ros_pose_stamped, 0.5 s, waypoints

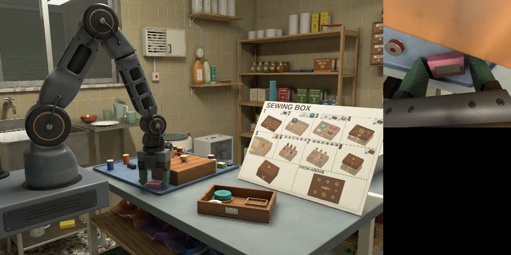R 358 -72 26, 0 0 -100, 58 -81 0, 66. Base. Camera -229 -947 381, 64 75 -17, 76 -65 -2
pose: {position: {x: 0.3584, y: -0.0723, z: 0.0265}, orientation: {x: -0.952, y: -0.307, z: 0.002, w: 0.001}}
gripper: {position: 0.0659}
base: {forward: 0.0000, left: 0.0000, turn_left: 0.000}

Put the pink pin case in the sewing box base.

pose: {position: {x: 0.3584, y: -0.0723, z: 0.0253}, orientation: {x: -0.952, y: -0.307, z: 0.001, w: 0.000}}
gripper: {position: 0.0459}
base: {forward: 0.0002, left: 0.0000, turn_left: 0.000}
